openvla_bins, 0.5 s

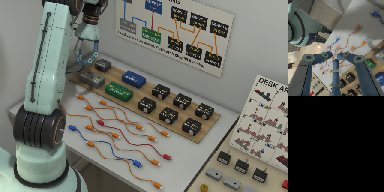R -237 -132 1520, -24 93 28, 41 -16 90, 13, tips 0 -19 144, 10 6 143, -10 6 143. Base. Camera 1152, 5 -77 -64

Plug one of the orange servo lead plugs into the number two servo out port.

128 116 135 109 172 182 45 128 121 132 141 136 135 115 136 135 128 128 128
